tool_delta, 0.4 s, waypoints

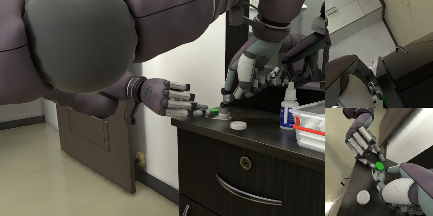R 165 140 565, 5 99 -14, -32 15 94, 0, tips 34 88 106, 28 114 142, 6 31 67, -9 30 62, -21 30 57. L 89 153 643, 98 21 1, -1 2 100, 26, tips 15 -4 140, 15 -51 142, 7 -38 66, -9 -36 58, -23 -35 52. Camera 789, -1 21 98, 100 4 0

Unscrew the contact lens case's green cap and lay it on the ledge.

R499498507504500500500t500500500i500494502m500500500r500500500l500500500 L501501500500500500496t500488499i500484499m500503512r500503511l500504509
